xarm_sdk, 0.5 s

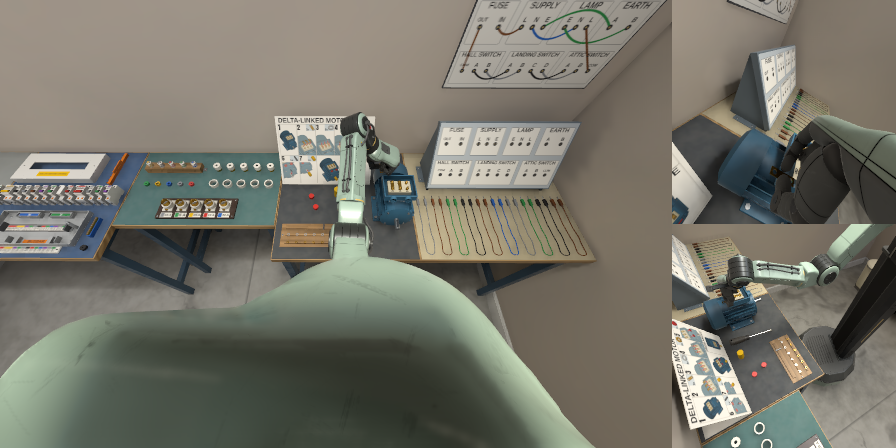R 742 50 214, 11 6 -99, 28 -96 -2, 0, tips 22 42 129, 25 68 130, 8 54 76, -13 51 67. Base. Camera 93 21 914, 46 15 -88, 31 -95 0
arm.set_servo_cartesian([741.9, 49.9, 213.8, -178.7, -7.2, 16.0])
arm.set_gripper_position(4)
arm.move_thumb(22.4, 41.6, 128.5)
arm.move_index(25.1, 68.3, 130.4)
arm.move_middle(8.3, 54.0, 75.7)
arm.move_ring(-13.4, 51.3, 67.0)
base.move(0.0, 0.0, 0.0)

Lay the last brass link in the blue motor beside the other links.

arm.set_servo_cartesian([717.3, -57.8, 212.5, -180.0, -0.4, 13.3])
arm.set_gripper_position(0)
arm.move_thumb(23.3, 47.4, 125.7)
arm.move_index(25.8, 63.3, 128.0)
arm.move_middle(8.3, 53.2, 76.2)
arm.move_ring(-13.4, 51.4, 66.9)
base.move(-0.2, 0.0, 0.0)
